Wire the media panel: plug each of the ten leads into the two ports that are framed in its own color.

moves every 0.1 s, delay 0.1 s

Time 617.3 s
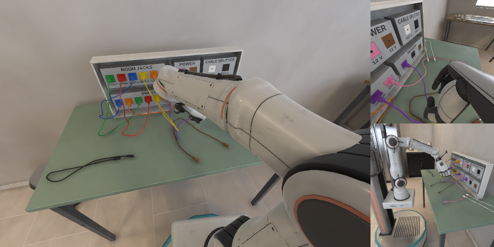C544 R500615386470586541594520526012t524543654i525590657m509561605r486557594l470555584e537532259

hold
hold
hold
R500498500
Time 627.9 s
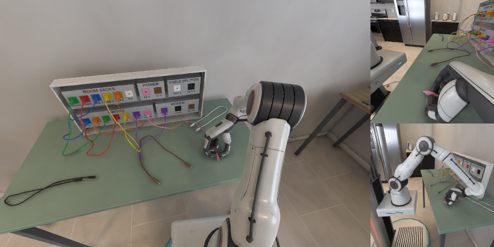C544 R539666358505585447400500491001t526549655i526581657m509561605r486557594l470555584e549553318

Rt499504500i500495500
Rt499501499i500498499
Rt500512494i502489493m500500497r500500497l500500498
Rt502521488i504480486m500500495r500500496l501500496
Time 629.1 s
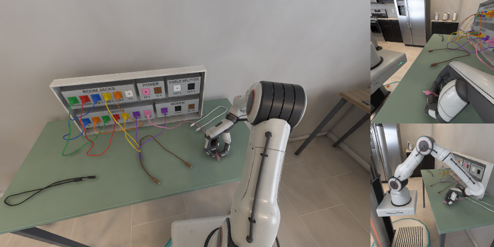C544 R539664358505585447400500491000t526552654i526578656m509562593r486558583l470557575e549553317

R500482499t501517491i503484490m500501496r499501496l500501497
R500478499t501513494i503488493m500501496r499501496l500501497
R500477499i500488493m500502498r499502498l500501498
R500477499t503515492i498486491l500501500
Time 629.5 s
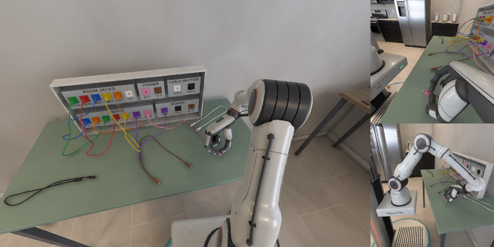C544 R539655358505585448400500490000t524552654i529578657m509563588r486559578l469559571e548549313

R500479500t504516492i501485491r500503500
R500484499t504515492i502485491r500502500
R500491499t503518491i497483489
R500496499t504516491i493488492
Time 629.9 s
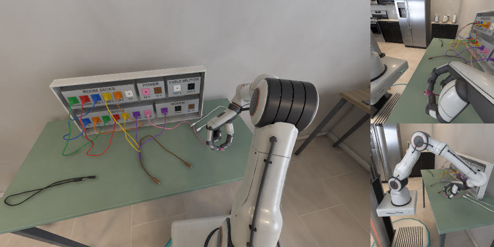C544 R539648358505585447400500490000t523552654i533576656m509564588r486561579l468560572e547547310

Rt505512494i495490494
hold
Ri502490494
hold
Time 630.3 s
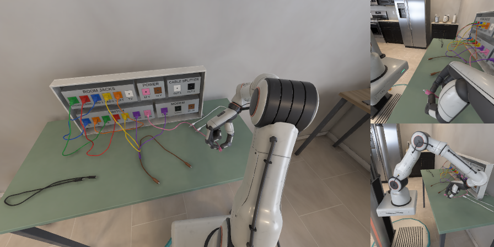C544 R539648358505585447400500490000t526552654i526578657m509564588r486561579l468560572e547548310

hold
R499500499
hold
hold
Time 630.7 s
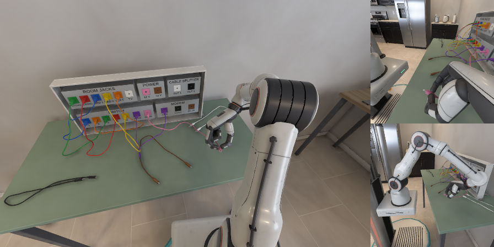C544 R539649358505585447400500490000t526552654i526578656m509564588r486561579l468560572e547548311

hold
hold
hold
R499495501501505500500
R497490502501510500500
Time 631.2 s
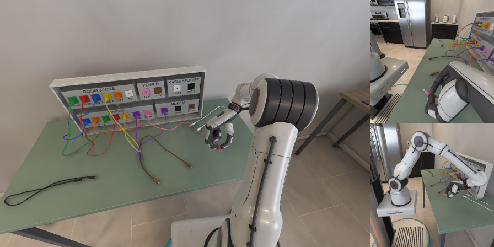C544 R538648358505585447400500491000t526552654i526578656m509564588r486561579l468560572e547547310

R495486503501513499500t502513493i502489493m500500501
R494485504501515499500t502516492i503486492
R494484505502517499500t503519490i504484490
R494484504502517499500t503521488i504481488
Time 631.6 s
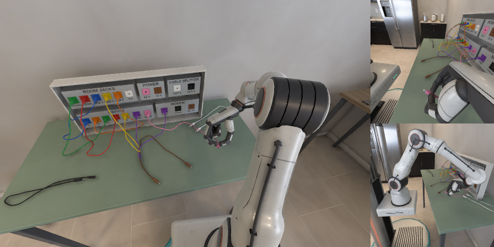C544 R536643360495585448401502512000t526552654i526578656m509564589r486561579l468560572e548543303

R493483504502517498500t504524487i505479486
R494484504502516498500t503526485i505477484
R494483504502517499500
R493484504501517499500
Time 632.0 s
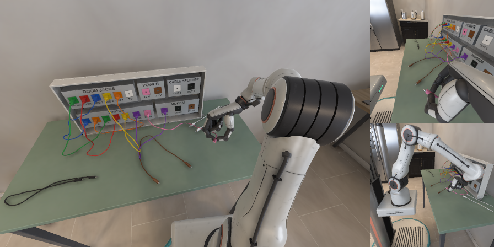C544 R532636362485587452407504537000t526552654i526578656m509564589r486561579l468560572e546539294

R492484504501517498500
R492485505501516498500
R492485505502516498500
R490487505501517498500
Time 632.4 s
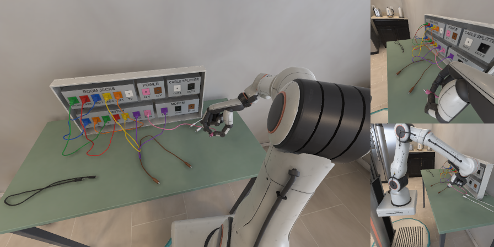C544 R528629365475587458419506559000t526552654i527578656m509564589r486561579l468560572e543535284

R488487506501517498500
R487489508501516498500
R486489509501517498500
R485490509500517498500
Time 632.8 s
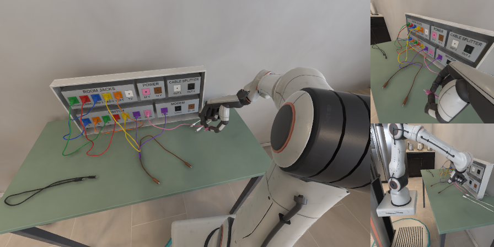C544 R523624369468588466437508577000t526552654i527578656m509564589r486561579l468560572e539533274

R485490509500516498500
R484491509500516498500
R484491509501517498500
R484491509500517498500
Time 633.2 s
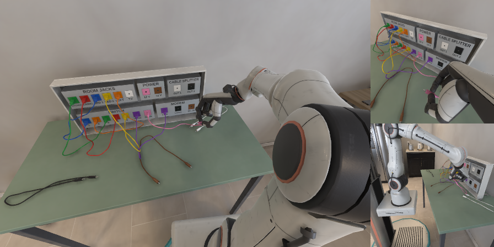C544 R516620374463589473459510590000t526552654i527578656m509564589r486561579l468560572e536532265

R484491509500517498500
R484491509500517498500
R484491508500516498500
R484491509499516498500
